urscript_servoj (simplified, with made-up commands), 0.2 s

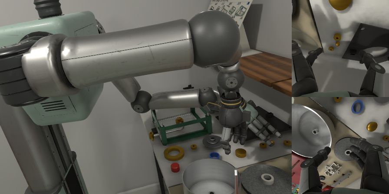R joints 93 5 -111 82 -70 6 116, 525 8 956, -1 -1 -100, 62 79 -2, 49, tips 0 -35 145, 23 32 146, 0 33 146, -23 33 147. L joints 20 7 -21 85 7 -75 -58, 676 178 880, 50 9 -86, -30 95 -7, 96, tips 0 60 145, 23 -102 130, 0 -54 147, -23 -101 130. Torso joints 841. Base. Camera 338 -659 1448, -9 92 -38, 99 3 -17
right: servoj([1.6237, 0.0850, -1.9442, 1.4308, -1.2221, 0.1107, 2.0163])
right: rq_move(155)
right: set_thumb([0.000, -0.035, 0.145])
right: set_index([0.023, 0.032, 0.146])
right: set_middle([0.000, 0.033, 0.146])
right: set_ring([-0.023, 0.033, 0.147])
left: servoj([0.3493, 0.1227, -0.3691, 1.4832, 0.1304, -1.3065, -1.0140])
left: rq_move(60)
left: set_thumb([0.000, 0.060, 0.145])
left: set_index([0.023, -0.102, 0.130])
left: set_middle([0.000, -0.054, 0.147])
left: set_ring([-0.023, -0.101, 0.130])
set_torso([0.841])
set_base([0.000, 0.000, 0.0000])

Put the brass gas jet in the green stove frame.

right: servoj([1.6237, 0.0848, -1.9443, 1.4296, -1.2221, 0.1111, 2.0155])
right: set_index([0.023, 0.032, 0.147])
right: set_middle([0.000, 0.033, 0.147])
left: servoj([0.3457, 0.1232, -0.3681, 1.4859, 0.1312, -1.2988, -1.0127])
left: rq_move(92)
left: set_thumb([0.000, 0.054, 0.145])
left: set_index([0.023, -0.103, 0.129])
left: set_middle([0.000, -0.042, 0.147])
left: set_ring([-0.023, -0.102, 0.130])
set_base([0.000, 0.000, -0.0001])
